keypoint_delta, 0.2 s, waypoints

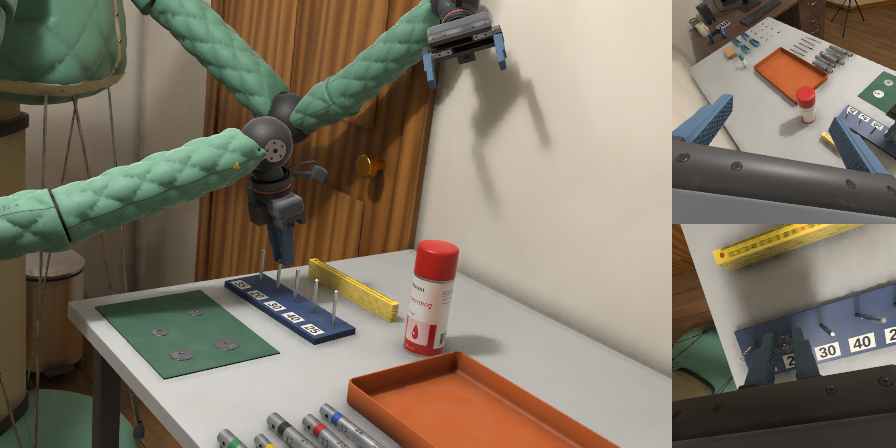R -39 491 1343, 21 96 16, 58 0 -81, 19. L 238 150 1405, 4 51 -86, -90 39 18, 110. Camera 570, 3 30 95, 99 -11 0

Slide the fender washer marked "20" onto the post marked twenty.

R501532499501501498496501505 L500500500501499500501499500
